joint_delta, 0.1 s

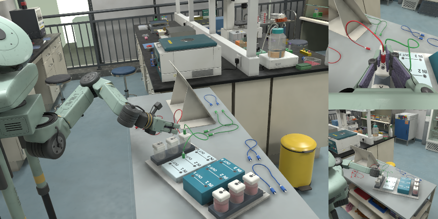R joints -64 109 81 134 127 95 -102, 737 68 144, 73 42 -53, 50 -87 0, 11. Torso joints 618. Base. Camera 591 -1078 750, 9 91 -41, 99 -13 -8

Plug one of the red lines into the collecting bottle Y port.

R500500500500499500501498 B500500500
